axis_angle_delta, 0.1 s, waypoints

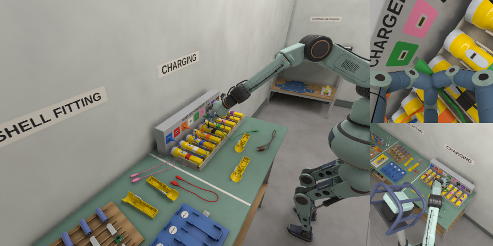R 650 348 109, 67 0 -74, -74 -5 -67, 0, tips 0 -6 131, 8 4 132, -8 4 133. Base. Camera 165 1183 679, 53 -66 -53, -80 -60 -4

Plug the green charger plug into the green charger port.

position: 1.7 0.9 -0.2; rotation: -0.13 -0.87 0.47 2.3; gripper: 0.0; thumb: 0.0 0.5 -0.3; index: -1.0 -0.4 -0.7; middle: 1.0 -0.5 -0.7
base: 0.0 0.0 0.0
